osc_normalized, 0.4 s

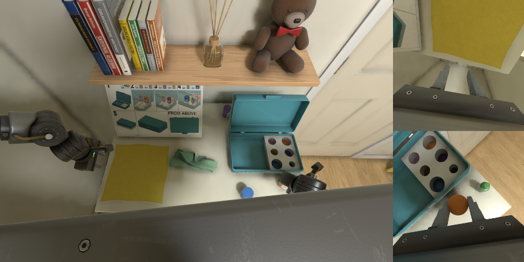R 273 -398 875, 34 -25 -91, -60 -80 0, 41. L 421 352 916, 17 4 -99, -97 16 -16, 42. Base. Head -6 60. Camera 116 -7 1619, 49 -5 -87, -10 -99 0

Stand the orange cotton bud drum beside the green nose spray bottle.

[0.002, -0.007, -0.004, 0.000, 0.000, 0.000, 0.40, 0.000, 0.000, 0.000, 0.000, 0.000, 0.000, 0.24, 0.000, 0.000, 0.000, 0.000, 0.000]
